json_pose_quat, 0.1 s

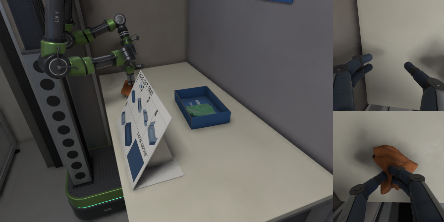R 303 -12 84, 4 24 -97, -18 -95 -24, 1, tips 0 -10 147, 12 7 147, -12 10 147. L 369 227 162, 31 18 -93, -14 -96 -23, 66, tips 0 42 146, 12 -41 146, -12 -41 147. Base. Camera 156 -1223 625, 24 81 -53, 95 -30 -4
{"right": {"position": [0.303, -0.012, 0.084], "rotation": [0.122, -0.988, 0.092, -0.010], "gripper": 0.001, "thumb": [0.000, -0.010, 0.147], "index": [0.012, 0.007, 0.147], "middle": [-0.012, 0.010, 0.147]}, "left": {"position": [0.369, 0.227, 0.162], "rotation": [0.106, -0.979, 0.088, -0.147], "gripper": 0.066, "thumb": [0.000, 0.042, 0.146], "index": [0.012, -0.041, 0.146], "middle": [-0.012, -0.041, 0.147]}, "base": [0.000, 0.000, 0.000]}

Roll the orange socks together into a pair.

{"right": {"position": [0.307, -0.017, 0.094], "gripper": 0.000, "thumb": [0.000, 0.008, 0.138], "index": [0.012, -0.007, 0.141], "middle": [-0.012, -0.003, 0.141]}, "left": {"gripper": 0.067, "middle": [-0.012, -0.041, 0.146]}}
